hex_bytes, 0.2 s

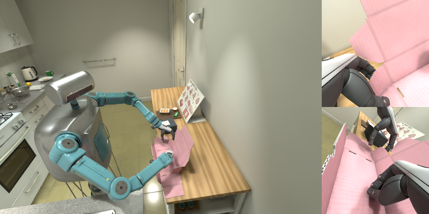R 3 896 735, 3 99 15, 35 -15 92, 0, tips 13 47 122, 21 48 124, 5 48 123. L 3 859 907, 6 93 -35, -99 1 -16, 51, tips 15 -14 124, 21 -80 125, 4 -80 126. Base. Camera 911, -3 52 85, 100 6 0

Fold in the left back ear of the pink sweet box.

800800800800800800FF48008008008008008008008008008BC8EC80579F76992A7A5800800800800800800800800800800800800
